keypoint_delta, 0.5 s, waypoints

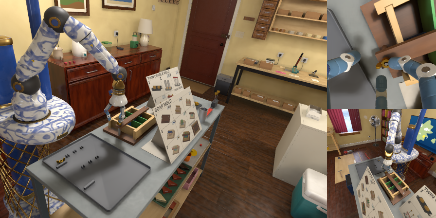R -171 581 923, 0 100 -1, 99 0 16, 41, tips 0 -44 147, 18 10 146, -18 10 146. Base. Camera 1549, 6 47 88, 99 -13 0

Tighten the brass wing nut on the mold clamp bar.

R506500490546501458458501547t500499500i500500500m499500499 B500500500
